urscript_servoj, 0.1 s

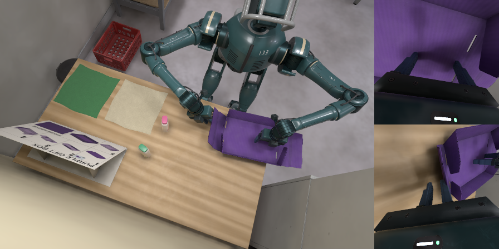R joints 93 43 -87 101 -66 69 -131, 452 -72 891, -6 54 -84, -8 83 54, 19. L joints 112 51 -115 109 -80 79 -120, 438 234 835, 1 0 -100, -11 99 0, 89. Torso joints 250. Base. Camera 867 -98 1883, -34 -6 -94, -32 94 5
servoj([1.6233, 0.7518, -1.5170, 1.7584, -1.1464, 1.2056, -2.2872]) # right
rq_move(210) # right
servoj([1.9600, 0.8922, -2.0103, 1.8974, -1.3890, 1.3701, -2.0975]) # left
rq_move(50) # left
set_torso([0.250])
set_base([0.000, 0.000, 0.0000])

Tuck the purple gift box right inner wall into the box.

servoj([1.6607, 0.6970, -1.5252, 1.7462, -1.1629, 1.2334, -2.2285]) # right
rq_move(194) # right
servoj([1.9412, 0.8784, -2.0268, 1.8948, -1.4084, 1.3585, -2.0869]) # left
rq_move(49) # left
